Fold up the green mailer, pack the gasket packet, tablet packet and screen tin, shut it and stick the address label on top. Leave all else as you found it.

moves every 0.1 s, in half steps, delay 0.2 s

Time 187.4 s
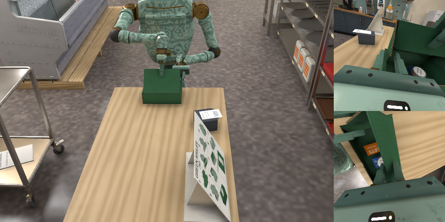C535 R486752698497593464491464407026e418699736 L513764705489509401401502511028e579763798

R503542530460500505500 L575478486
R502548529451500504500 L527492493
R501552526447500504500
R501548522452500502500
R502532517487500499500
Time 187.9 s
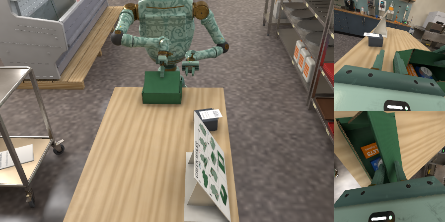C535 R486761704493576436493435424029e418704737 L529759708489509401401502511028e594757803

R503514515523500497511
R503502515534498497500
R502498520534498497518
R501502526541500496500
R502512532547502495523
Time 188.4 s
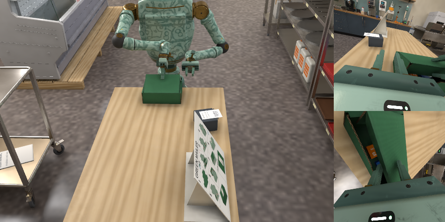C535 R487767708494578437493437423049e420709738 L529759707490509401401502511028e594757803

R504524533533500496500
R503534527512500500515
R502538520
R501536510500500500500
R500532507
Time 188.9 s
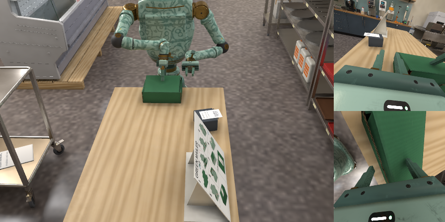C535 R487772716495591459491459409088e418709738 L529759707490509401401502511028e594757804

R500526504
R501516503
hold
hold
hold
